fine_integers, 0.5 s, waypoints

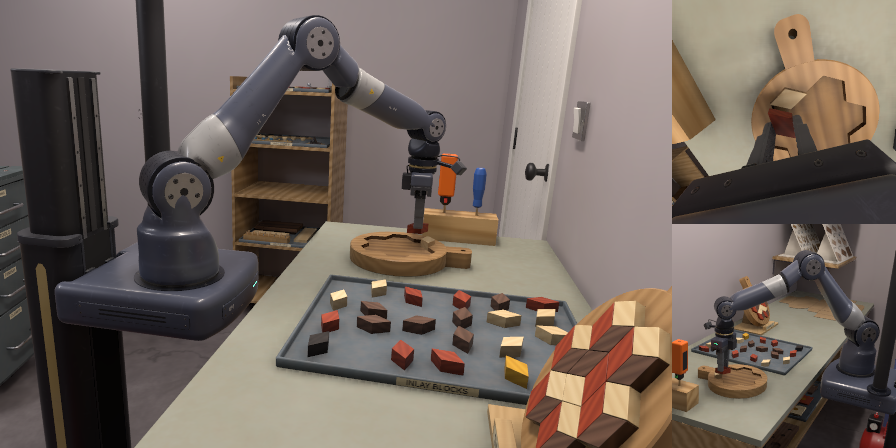R 488 360 86, 0 0 -100, 3 -100 0, 28. Base. Camera 513 -855 404, -17 95 -27, 98 19 4
48805,35964,8648,-31404,-464,11,2756,0,0,0

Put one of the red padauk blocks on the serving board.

48727,35971,7865,-31403,-464,15,41,20,-15,4
